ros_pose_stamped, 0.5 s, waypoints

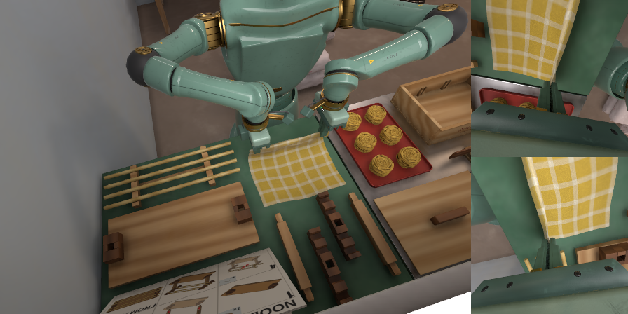R 540 -146 81, -1 0 -100, 99 12 -1, 2. L 518 65 83, 2 -1 -100, -99 -12 -1, 2. Base. Camera 972 -211 731, -54 0 -84, 13 99 -9
right_pose: {position: {x: 0.5397, y: -0.1460, z: 0.0807}, orientation: {x: -0.665, y: -0.747, z: 0.003, w: 0.002}}
right_gripper: {position: 0.0025}
left_pose: {position: {x: 0.5180, y: 0.0646, z: 0.0834}, orientation: {x: -0.747, y: 0.664, z: -0.009, w: 0.001}}
left_gripper: {position: 0.0025}
base: {forward: 0.0000, left: 0.0000, turn_left: 0.000}

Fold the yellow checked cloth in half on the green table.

right_pose: {position: {x: 0.6193, y: -0.1367, z: 0.0647}, orientation: {x: -0.665, y: -0.747, z: 0.001, w: -0.001}}
right_gripper: {position: 0.0000}
left_pose: {position: {x: 0.5972, y: 0.0726, z: 0.0698}, orientation: {x: -0.747, y: 0.664, z: -0.011, w: 0.004}}
left_gripper: {position: 0.0000}
